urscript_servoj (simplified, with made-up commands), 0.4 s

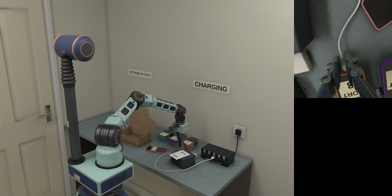R joints -28 75 -53 62 61 61 -25, 702 41 55, 11 1 -99, 0 100 1, 11. Torso joints 451. Base. Camera -721 -988 938, 69 66 -29, 69 -73 -1
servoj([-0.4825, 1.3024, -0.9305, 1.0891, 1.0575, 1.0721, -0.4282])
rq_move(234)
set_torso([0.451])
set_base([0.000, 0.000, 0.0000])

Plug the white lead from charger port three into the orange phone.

servoj([-0.4565, 1.3246, -0.9303, 1.0236, 1.0485, 1.0939, -0.3987])
rq_move(255)
set_base([0.000, 0.000, 0.0001])
